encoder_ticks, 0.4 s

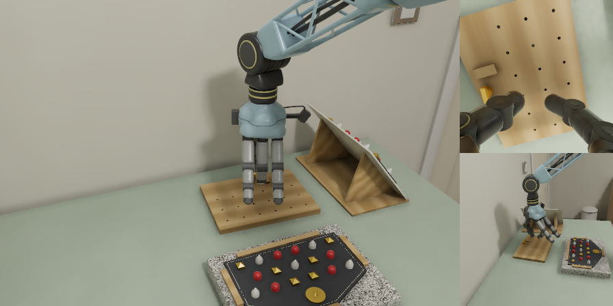R joints 35 65 32 68 -33 58 -144, 849 -255 89, -4 2 -100, -81 58 5, 22, tips 0 -26 176, 30 120 161, 0 20 178, -30 120 161. Torso joints 595. Camera 204 274 640, 71 -49 -52, -57 -82 0
2442,2785,2408,2826,1670,2711,409,22,0,-26,176,30,120,161,0,20,178,-30,120,161,595

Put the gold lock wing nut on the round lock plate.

2412,2855,2422,2670,1657,2783,296,21,0,-24,176,30,124,157,0,21,178,-30,125,156,595
